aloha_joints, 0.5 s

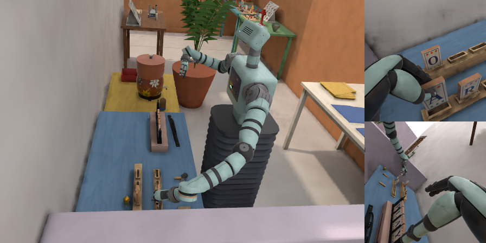R joints -10 58 25 118 150 -88 -31, 314 -315 322, 18 50 -85, 28 80 53, 81, tips 13 -10 103, 18 89 104, 3 90 105. L joints 30 63 -31 44 140 -63 -16, 500 514 120, 0 -51 -86, -100 0 0, 6, tips 13 -29 104, 18 -47 106, 4 -48 106. Torso joints 366. Base. Camera 595 1384 1113, -15 -82 -55, -99 12 9
[0.528, 1.094, -0.538, 0.772, 2.437, -1.101, -0.285, 0.08, 0.013, -0.029, 0.104, 0.018, -0.047, 0.106, 0.004, -0.048, 0.106, -0.176, 1.013, 0.440, 2.055, 2.617, -1.536, -0.537, 1.00, 0.013, -0.010, 0.103, 0.018, 0.089, 0.104, 0.003, 0.090, 0.105, 0.366, 0.000, 0.000, 0.000]

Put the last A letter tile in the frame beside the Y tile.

[0.499, 1.383, -0.574, 1.233, 2.410, -0.991, 0.047, 0.00, 0.015, -0.043, 0.099, 0.017, -0.039, 0.102, 0.003, -0.043, 0.103, -0.175, 1.014, 0.439, 2.054, 2.617, -1.536, -0.537, 1.00, 0.013, -0.010, 0.103, 0.018, 0.089, 0.104, 0.003, 0.090, 0.105, 0.365, 0.000, 0.000, 0.000]
